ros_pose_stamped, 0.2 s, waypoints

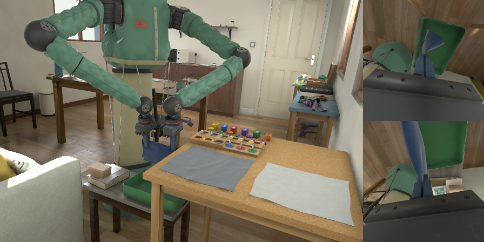R 525 -138 657, -9 12 -99, 57 -81 -15, 3. L 652 -50 677, -9 12 -99, 57 -81 -15, 2. Base. Camera 1707 -587 1151, -84 46 -28, 46 89 5
right_pose: {position: {x: 0.5250, y: -0.1382, z: 0.6568}, orientation: {x: -0.950, y: -0.303, z: 0.025, w: 0.072}}
right_gripper: {position: 0.0029}
left_pose: {position: {x: 0.6521, y: -0.0501, z: 0.6769}, orientation: {x: -0.950, y: -0.303, z: 0.024, w: 0.071}}
left_gripper: {position: 0.0023}
base: {forward: 0.0000, left: 0.0000, turn_left: 0.000}

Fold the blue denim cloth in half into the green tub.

right_pose: {position: {x: 0.5247, y: -0.1385, z: 0.6269}, orientation: {x: -0.950, y: -0.302, z: 0.025, w: 0.079}}
right_gripper: {position: 0.0002}
left_pose: {position: {x: 0.6525, y: -0.0503, z: 0.6476}, orientation: {x: -0.949, y: -0.303, z: 0.024, w: 0.079}}
left_gripper: {position: 0.0003}
